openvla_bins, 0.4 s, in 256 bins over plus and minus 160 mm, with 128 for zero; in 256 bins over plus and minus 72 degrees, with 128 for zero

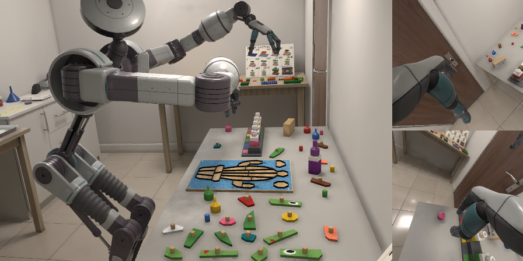R 166 -91 1787, 7 95 29, 57 -28 78, 25, tips 22 26 153, 22 89 155, 8 54 93. L 355 -421 1989, 8 95 29, -88 -7 48, 119, tips 22 14 152, 30 -130 154, 6 -130 154. Base. Camera 557, -8 -95 -29

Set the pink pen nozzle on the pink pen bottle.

123 148 165 128 129 128 53 128 128 128 128 128 128 128 128 128 128 128 128 128 128 128 255 128 128 128 128 128 128 128 128 128 128 128 128
